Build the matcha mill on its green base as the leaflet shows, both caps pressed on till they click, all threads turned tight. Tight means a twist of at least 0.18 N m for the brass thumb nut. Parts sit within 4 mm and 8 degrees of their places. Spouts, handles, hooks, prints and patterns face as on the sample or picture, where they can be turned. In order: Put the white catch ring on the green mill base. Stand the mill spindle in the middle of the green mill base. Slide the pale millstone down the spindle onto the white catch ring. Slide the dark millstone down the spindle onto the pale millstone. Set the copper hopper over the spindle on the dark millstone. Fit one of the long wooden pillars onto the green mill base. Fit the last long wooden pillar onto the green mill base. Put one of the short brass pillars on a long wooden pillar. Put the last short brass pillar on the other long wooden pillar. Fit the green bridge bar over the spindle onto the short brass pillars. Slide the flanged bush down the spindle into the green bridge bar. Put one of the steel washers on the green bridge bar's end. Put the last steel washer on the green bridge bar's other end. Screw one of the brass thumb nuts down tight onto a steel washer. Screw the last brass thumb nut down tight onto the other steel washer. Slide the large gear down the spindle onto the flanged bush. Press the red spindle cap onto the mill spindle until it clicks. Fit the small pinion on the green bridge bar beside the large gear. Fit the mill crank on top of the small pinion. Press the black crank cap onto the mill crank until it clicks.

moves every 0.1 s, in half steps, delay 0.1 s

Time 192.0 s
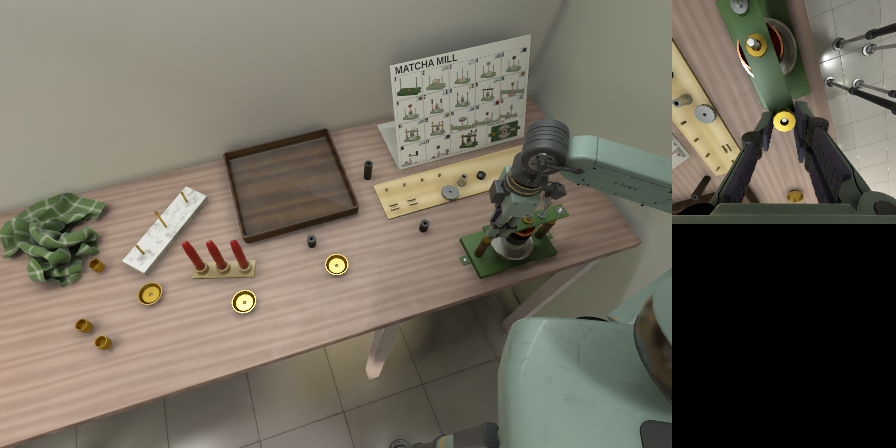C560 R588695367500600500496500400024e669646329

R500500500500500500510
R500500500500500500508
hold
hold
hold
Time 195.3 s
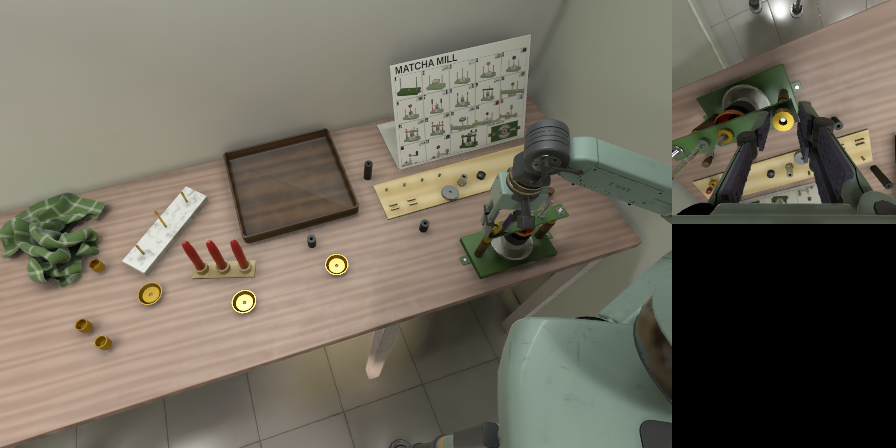C560 R588694367499600500400499495032e670658338

R500500500499422498500
R500500500500466500500
hold
R500500500500500500481
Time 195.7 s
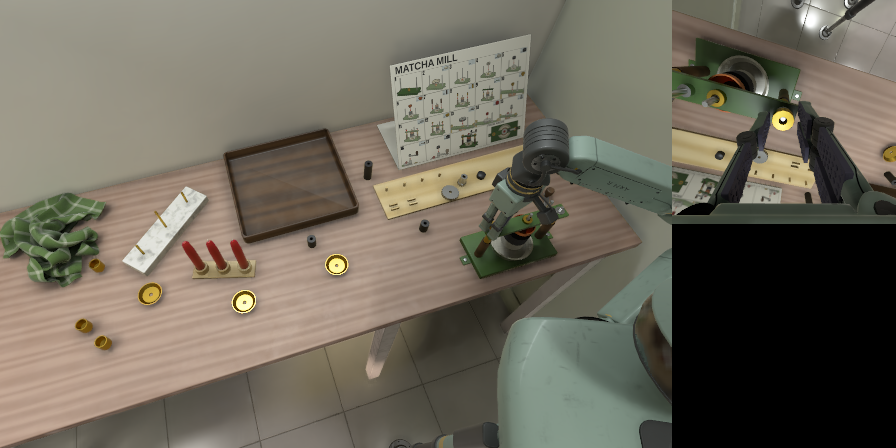C560 R588694367500600500416500445032e670659339

hold
hold
hold
hold
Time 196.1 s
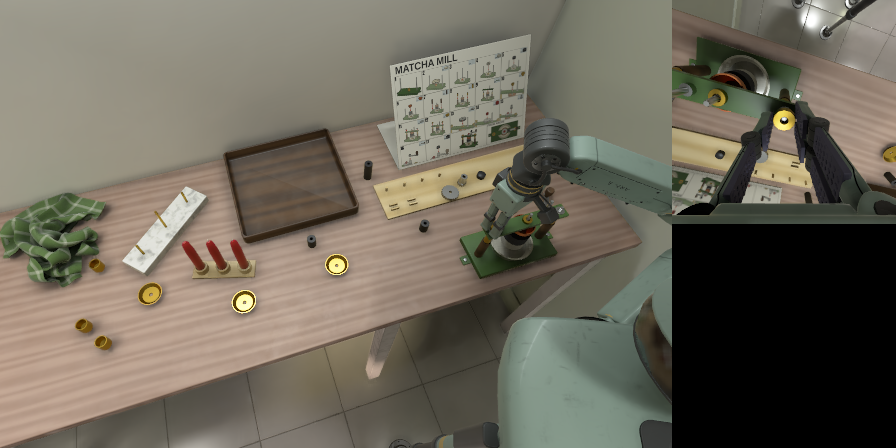C560 R588694367500600500417500444025e670659339

hold
hold
hold
R499500498500502500500
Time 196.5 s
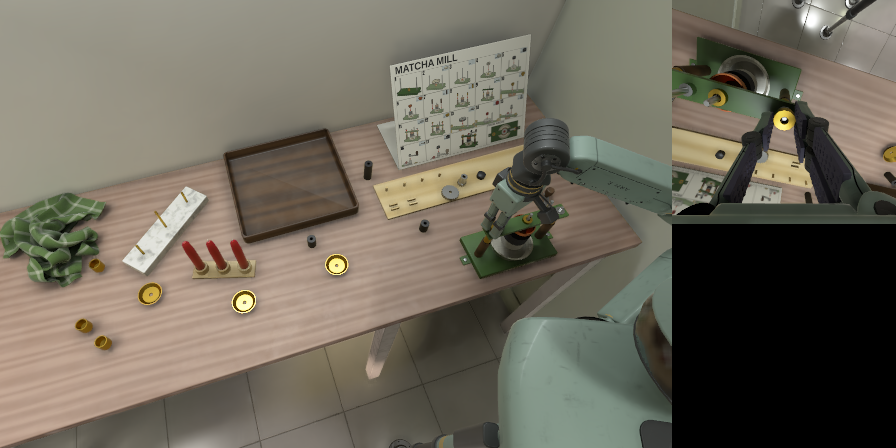C560 R588694367500600500417500445024e670659339

R499500498500534500500e503476482
R499500498500576500500
R499500498500602500500
R499500498500610500500e498456469
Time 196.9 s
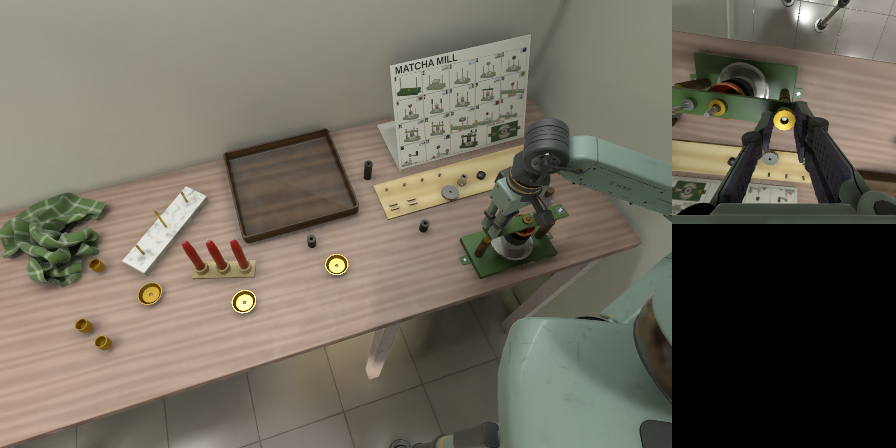C560 R588694367500600500406500466024e670655336

R499500498500610500500e499476482
R497500499501610502500e500490491
R497500499500610500500e501498497
R497500499500608500500e501502502
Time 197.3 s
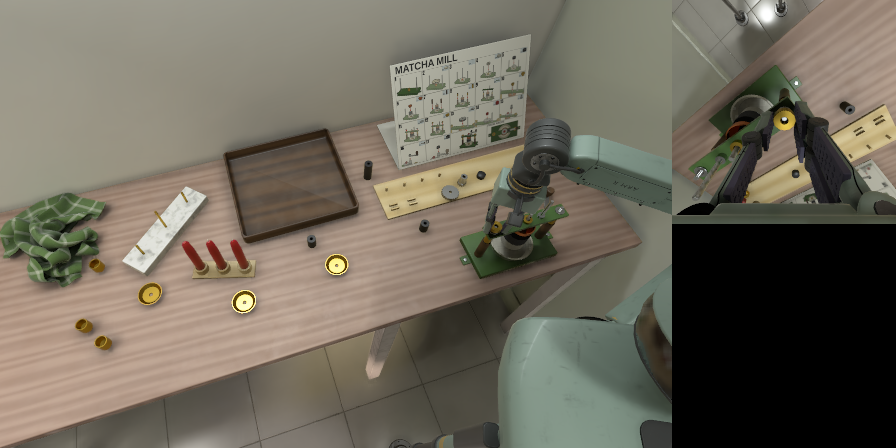C560 R588694367500600500409500543024e670648331

R497500499500612500500e501502502
R497500499502610499500e500498500
R497500499502610499500e500498500
R497500499500610500500e500504504
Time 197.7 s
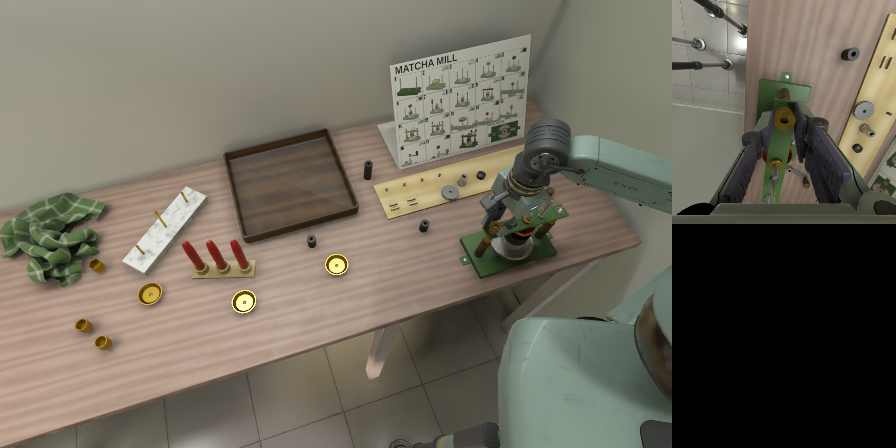C560 R588694367500600500465500594024e670648331

R498500501501610502500e501504502
R498500501503608501500e501498497
R498500501503610501500e499498498
R498500501502612499500e499502503
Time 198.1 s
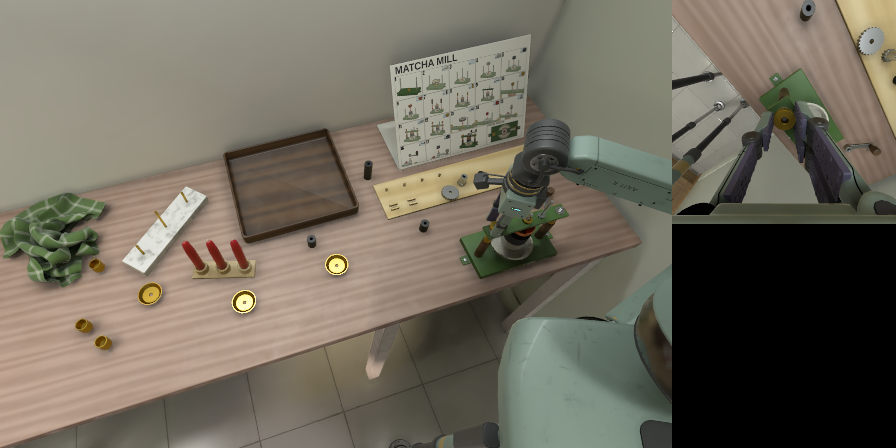C560 R588694367500600500531500595024e669648331

R498500501502610499500e499500503
R498500501502608499500e499496498
R500500500502610499500e499498498
R500500500502610499500e501502502
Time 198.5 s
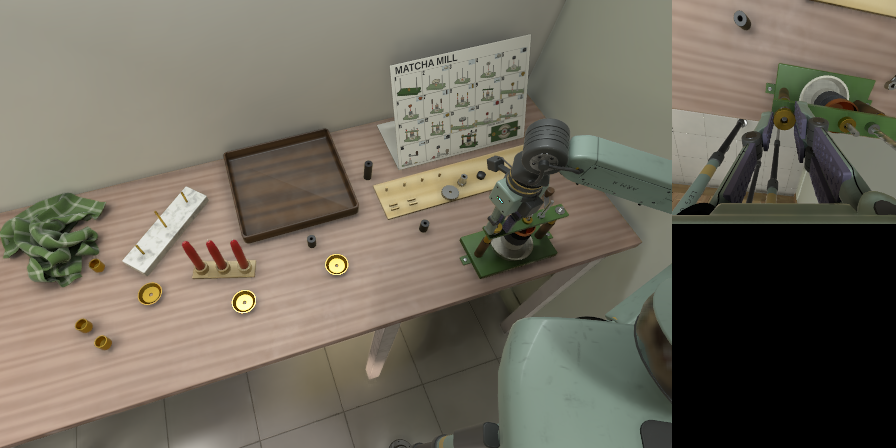C560 R588694367500600499593500536024e669648332

R500500500502610499500e498500501
R500500500502610499500e497494499
R500500500501610497500e497494499
R500498500499608498500e498500504
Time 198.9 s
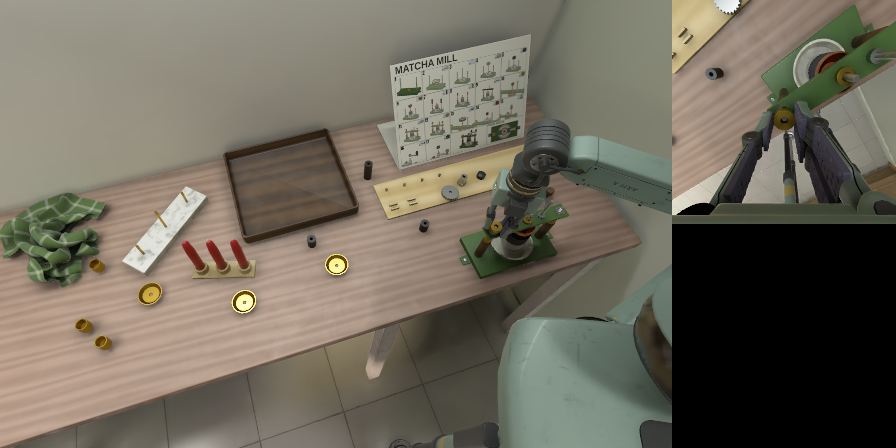C560 R588694367500600500592500460024e670649331

R500498500500610500500e499502503
R500498500500610500500e498494497
R499498498500608500500e494468478
R499498498500606500500e494470478
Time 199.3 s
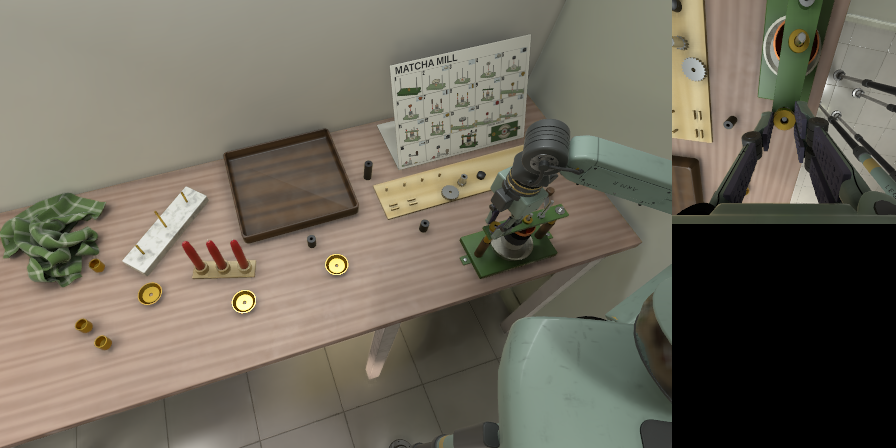C560 R588694367500600500546500411024e669648331

R499498498500574500500e496488493
R499498498500532500500
hold
hold
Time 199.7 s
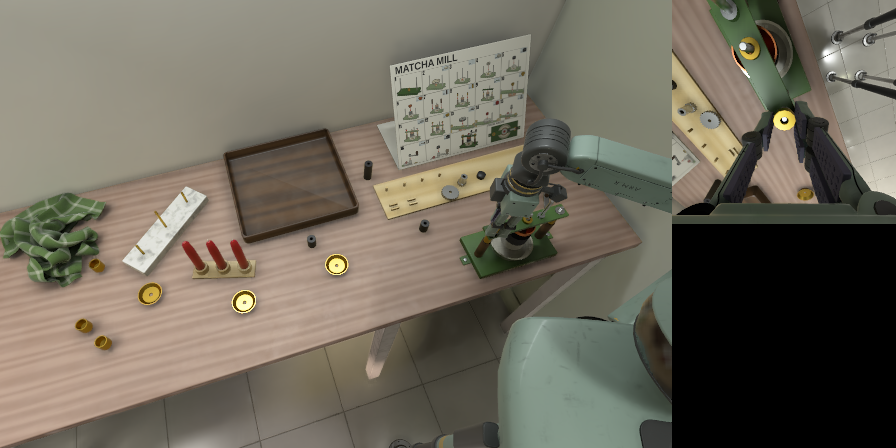C560 R588694367500600500486500401024e669645329

R499498498500498500510
R499498498500498500508
hold
R500500500
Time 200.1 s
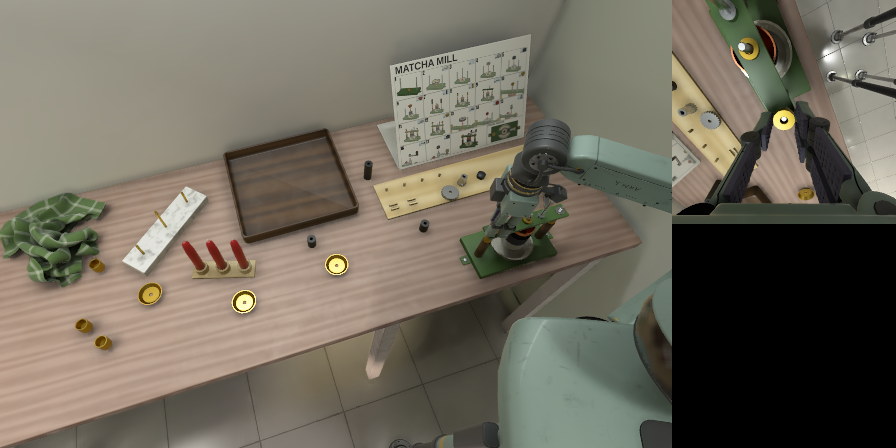C560 R588694367500600500486500401029e669645329

R500502500500494500500
R500502500500480500500
R500500500500456500500
R500500500500424500500e504552539
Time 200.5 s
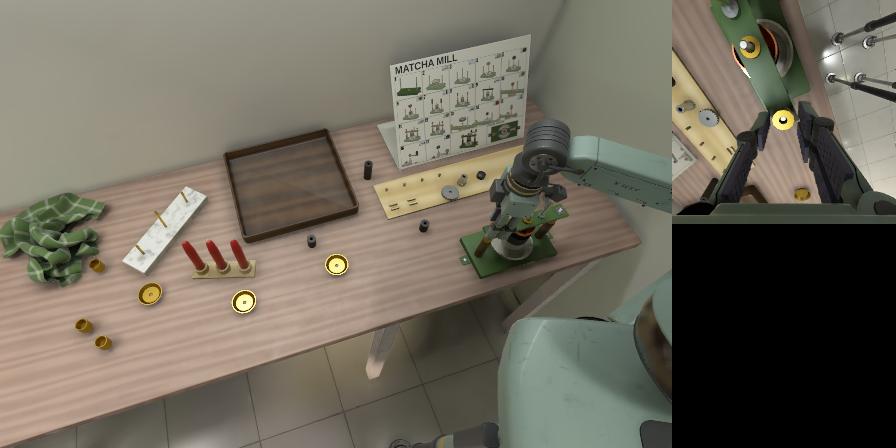C560 R588694367500600500492500400032e669646329

R500500500499400498500
R500502500499392498500
R500500500500388500500e498534524
R500500500500386500500e500508504
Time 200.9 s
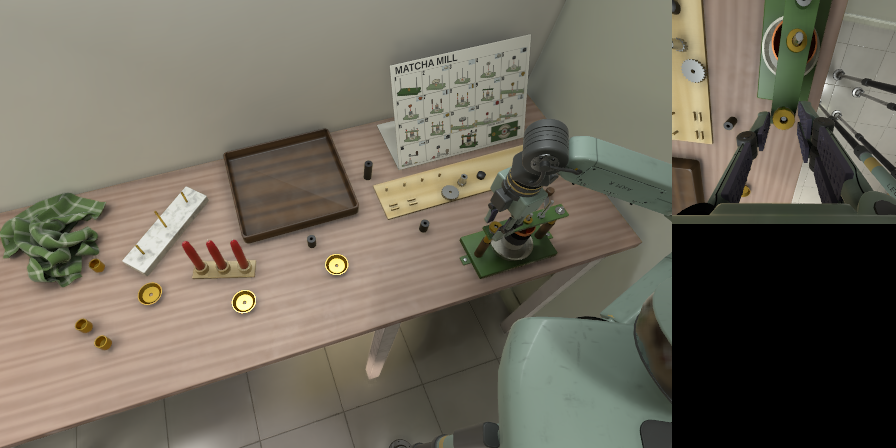C560 R588694367500600500553500415032e670657338

R500500500500388500500e500494496
R500500500500390500500e501498497
R500500500500388500500e500500500
R500500500500388500500e499496498
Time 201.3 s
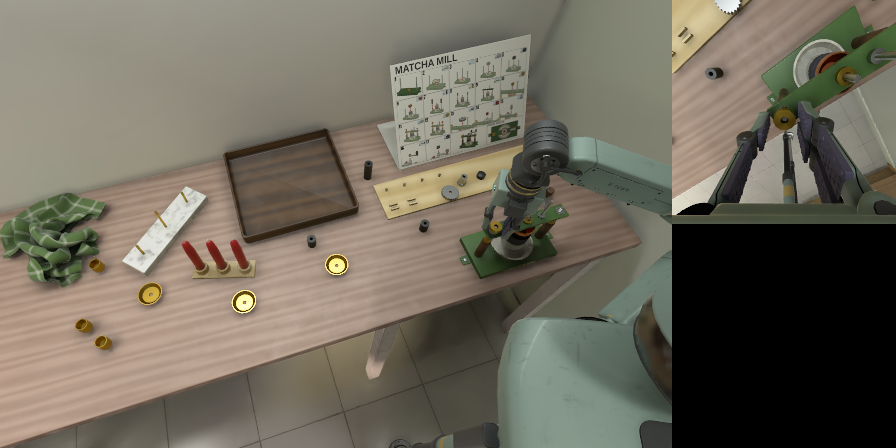C560 R588694367500600500598500480032e670658338

R500500500499388498500e499494498
R500500500499388498500e499502503
R500500500498386501500e501504502
R500500500498388501500e502498496
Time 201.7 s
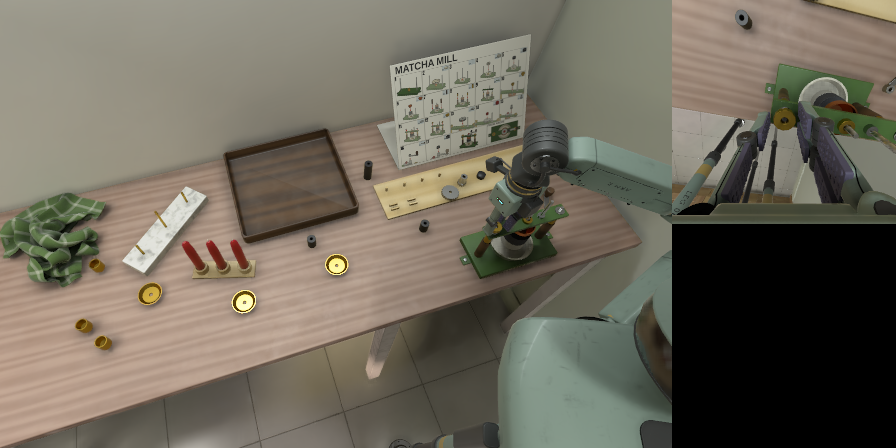C560 R588694367501600500582499557032e670658338

R500500500500386500500e501496495
R500500500500386500500e500502500
R500500500500386500500e501504502
R500500500500388500500e501496497
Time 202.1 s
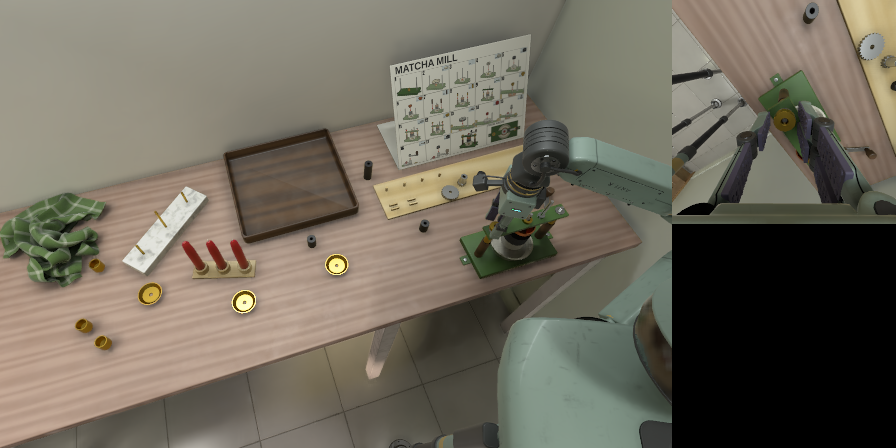C560 R588694367500600500516500599032e670658338

R500500500500388500500e501496497
R500500500500386500500e500502500
R500500500500388500500e499504503
R500500500500386500500e499498498
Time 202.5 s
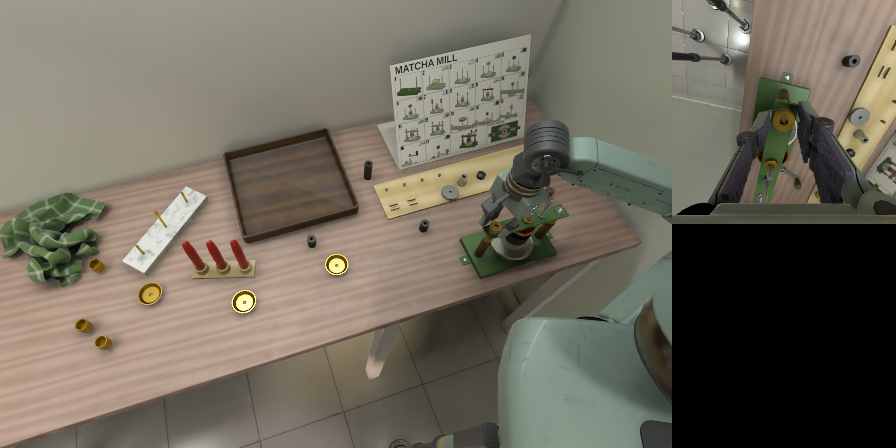C560 R588694367500600501440499580032e670658338

R500500500499386498500e499494498
R500500500499386498500e500498500
R500500500498386501500e499502503
R500500500498386501500e502500499
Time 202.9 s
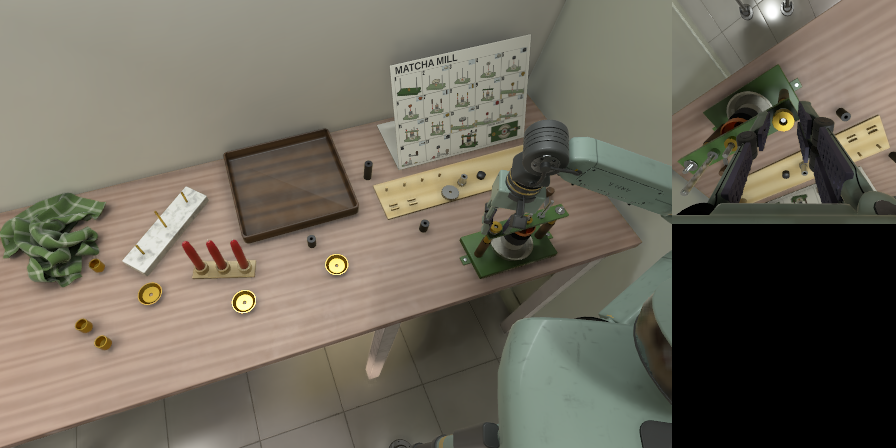C560 R588694367500600500401500513032e670657338

R500500500500404500500e501504502
R500500500500444500500
hold
R500500500500498500500
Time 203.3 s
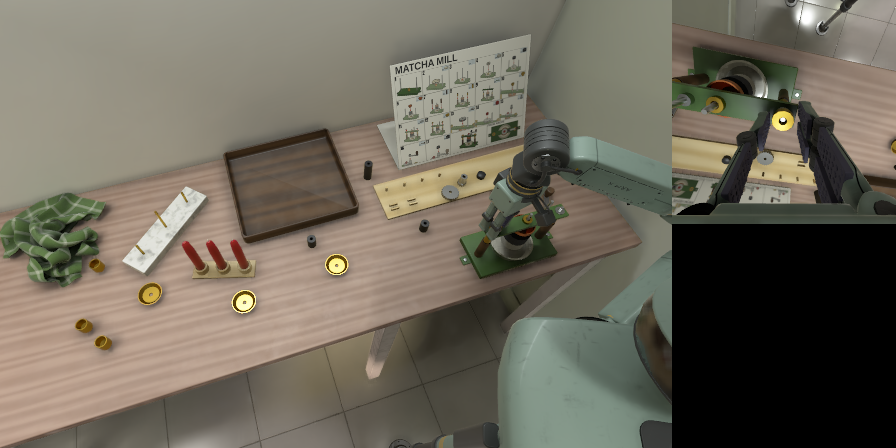C560 R588694367500600500413499451032e670658338

R500500500500500500481
hold
hold
hold
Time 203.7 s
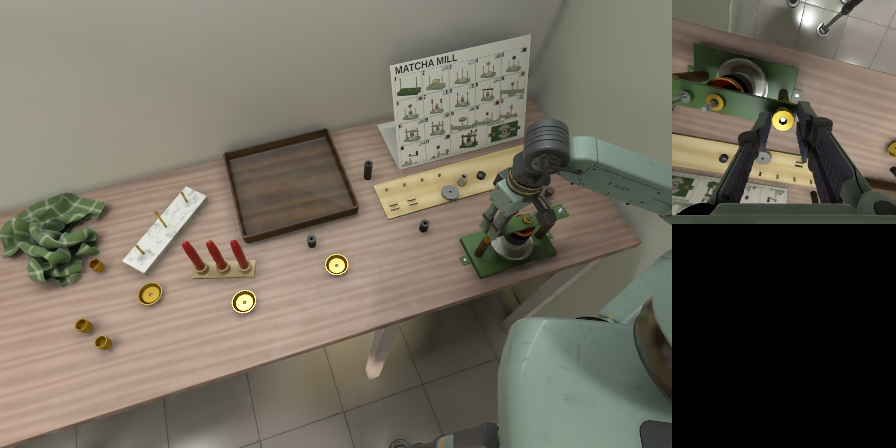C560 R588694367500600500413499450028e670659339

hold
hold
hold
hold
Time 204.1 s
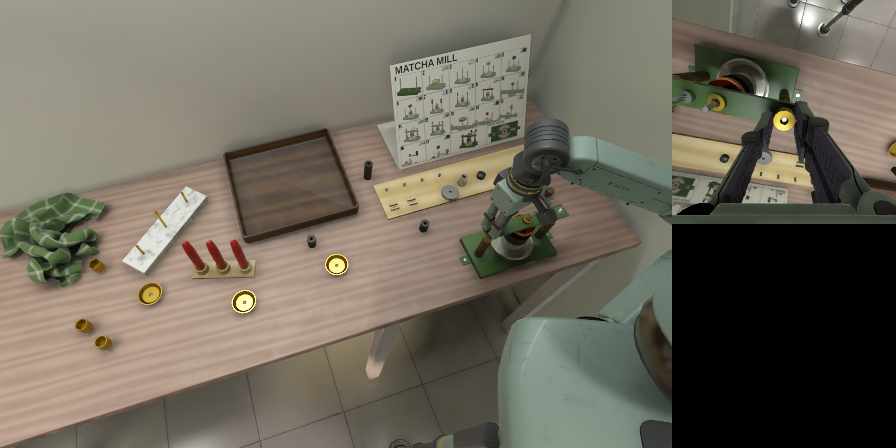C560 R588694367500600500413500450025e670659339

R499500498500518500500
R499500498500560500500
R499500498500596500500
R499500498500614500500e497446463
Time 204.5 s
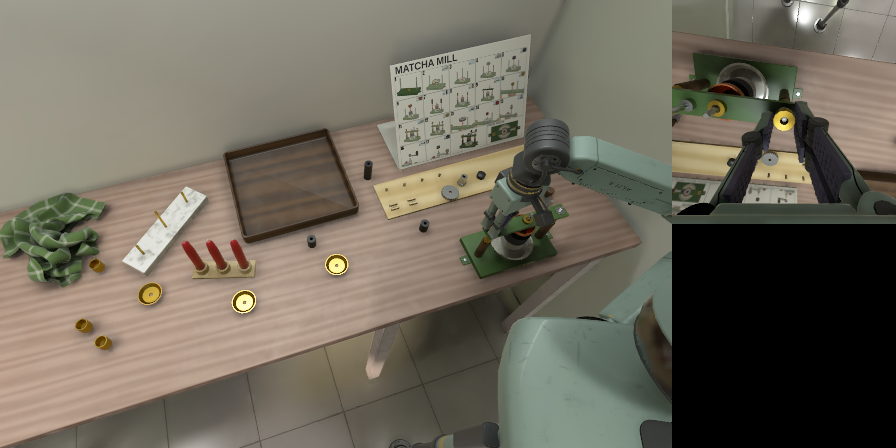C560 R588694367500600500406500466024e670656337

R497500499500618500500e497464474
R497500499500616500500e499484489
R497500499502618499500e499496498
R497500499502616499500e499506507
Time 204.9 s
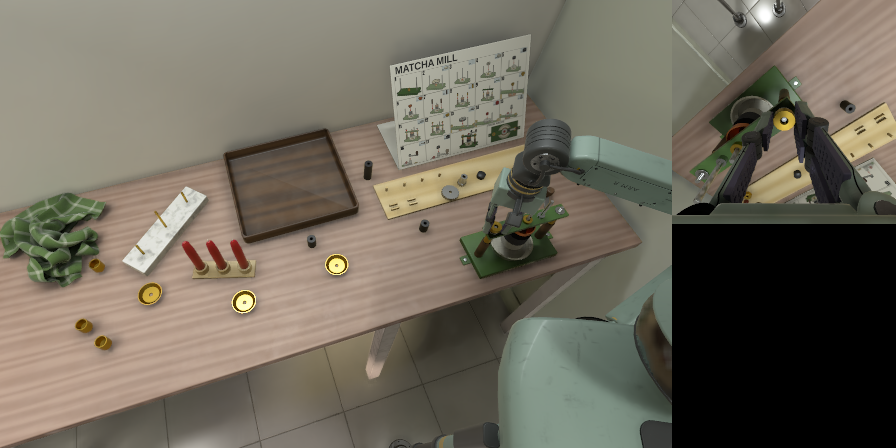C560 R588694367499600500411500546024e670649331

R497500499500616500500e499506507
R497500499500616500500e502498499
R498500501500616500500e500494496
R498500501500616500500e500500500
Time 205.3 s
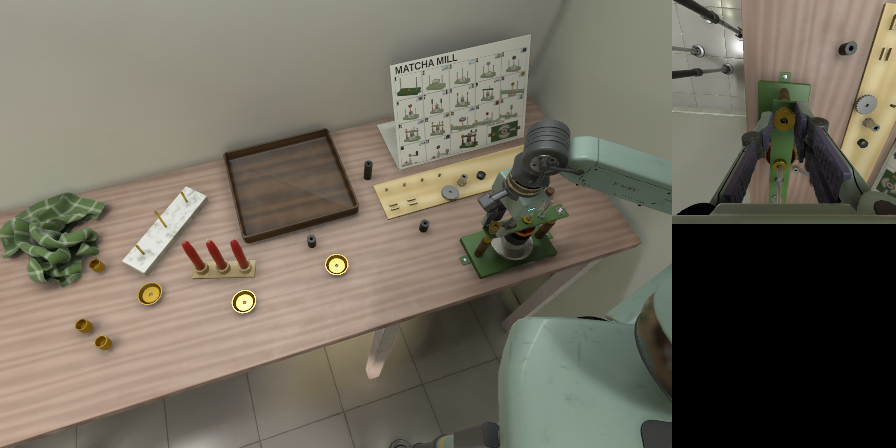C560 R588694367500600500473500596024e670649332

R498500501500618500500e501508506
R498500501500616500500e500504504
R500498500502618499500e500498500
R500498500502618499500e500494496
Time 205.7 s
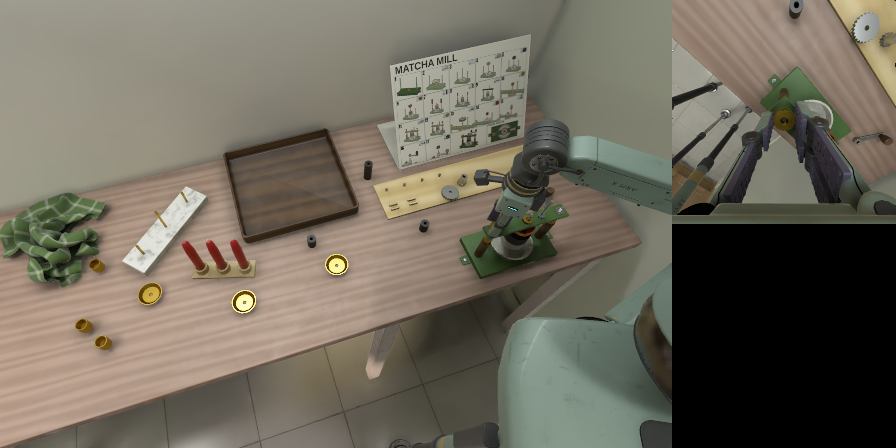C560 R588694367500600500552500585024e669649332

R500498500502618499500e499496498
R500498500502616499500e501496497
R500498500502614499500e500504504
R500498500502614499500e499500503
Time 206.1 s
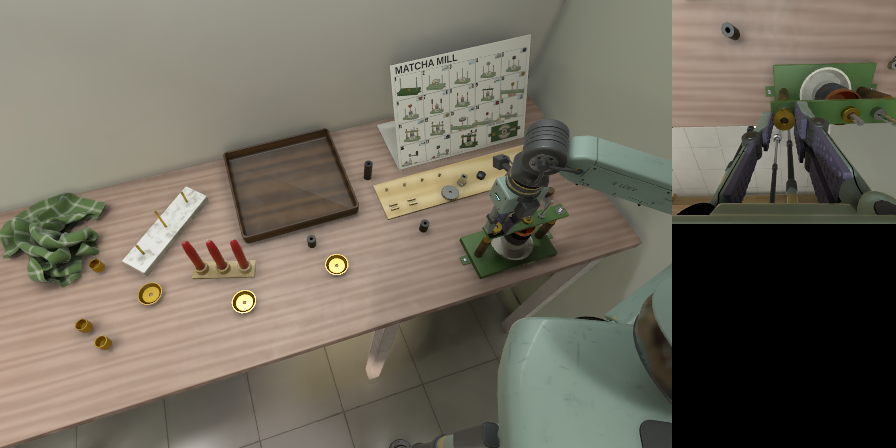C560 R588694367500600500598500518024e669649332

R500498500502616499500e499496498
R500498500502618499500e499496498
R500498500500618500500e497498499
R499498498500618500500e498492497
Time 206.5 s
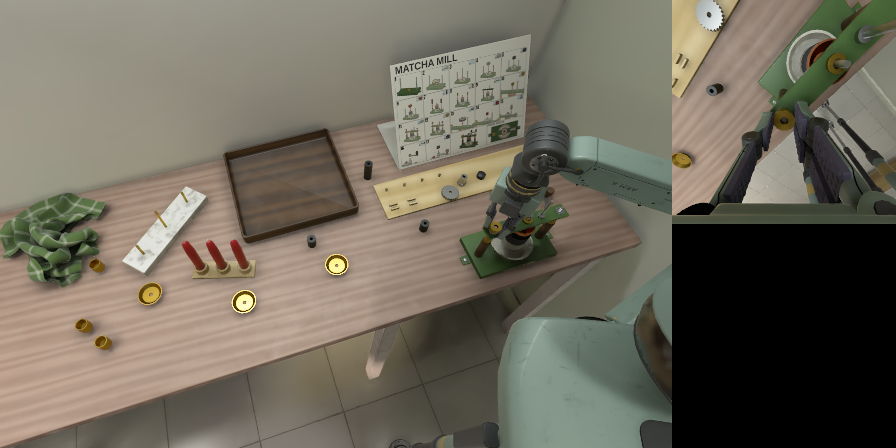C560 R588695367500600500581500441024e670649332

R499498498500616500500e497490495
R499498498500614500500e495470480
R499498498500598500500
R499498498500560500500
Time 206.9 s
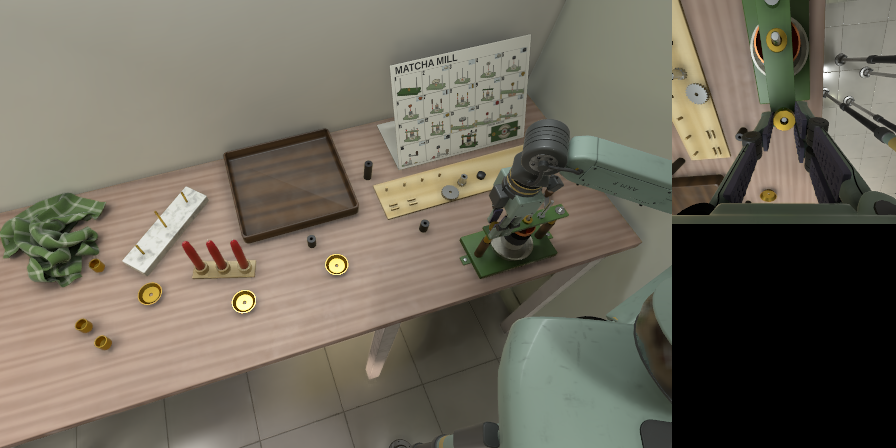C560 R588695367500600500511500401024e669646330

hold
hold
R499498498500498500510
R499498498500498500508
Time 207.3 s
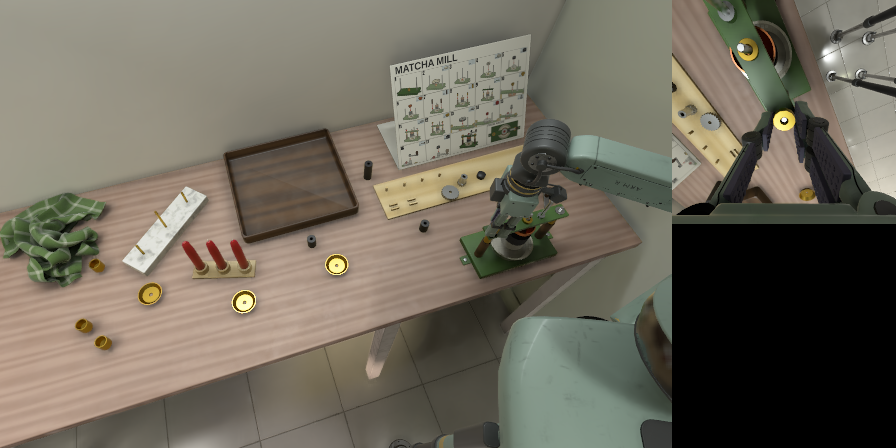C560 R588695367500600500484500401024e668641326

hold
hold
hold
R500500500500488500500
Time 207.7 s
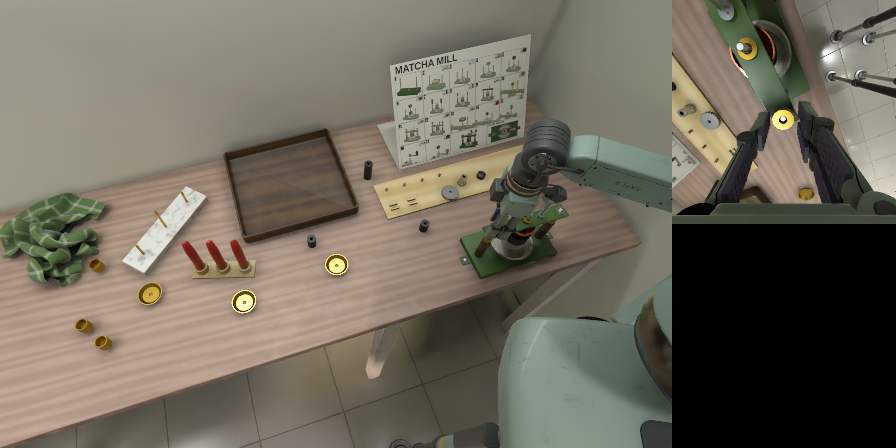C560 R588694367500600500485500401033e668641326

R500500500500470500500
R500502500500440500500e508542530
R500502500500410500500
R500500500500394500500
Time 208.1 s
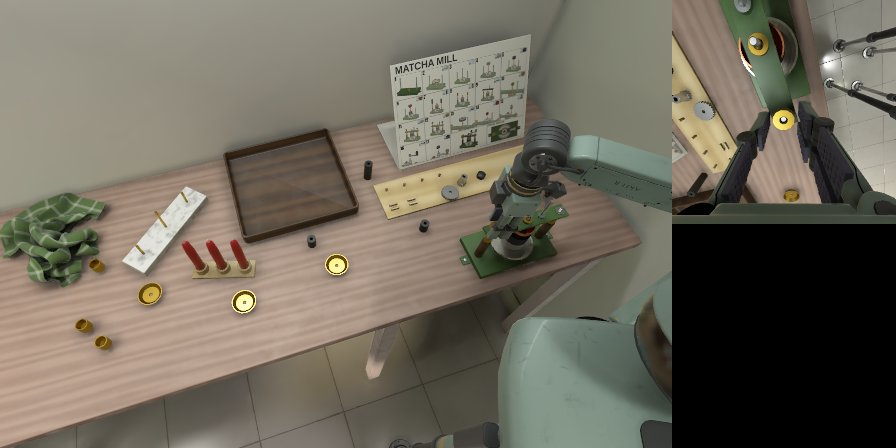C560 R588694367500600500507500400033e669645329

R500500500499392498500e500564548
R500500500499390498500e498544533
R498502501500392500500e499520514
R500500500500390500500e499504503
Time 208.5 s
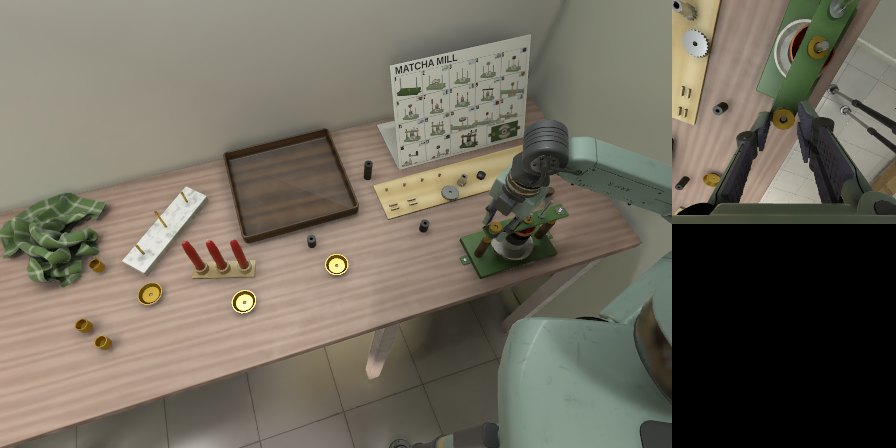C560 R588695367500600500574500433033e670658338

R500500500500390500500e499496498
R500500500500388500500e500494496
R500498500500390500500e501496497
R500500500500390500500e500500500
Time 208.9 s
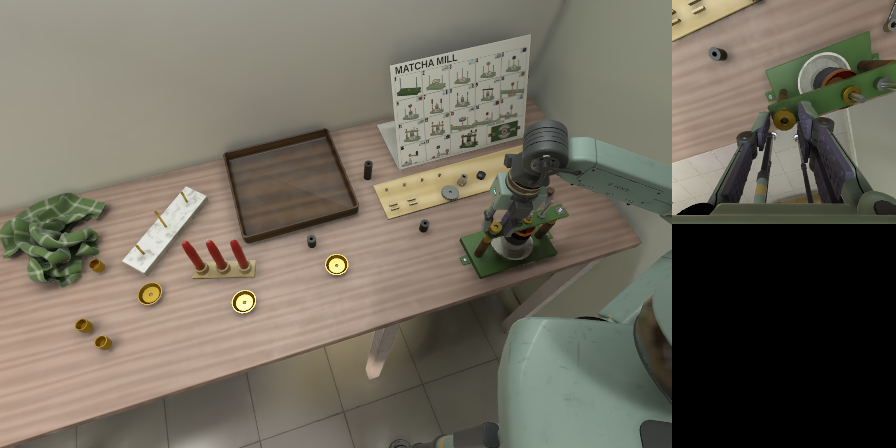C560 R588695367500600500600500506033e670658338

R500500500500390500500e499498498
R500500500498388501500e500494496
R500500500499388498500e500506504
R500500500500388500500e499508505
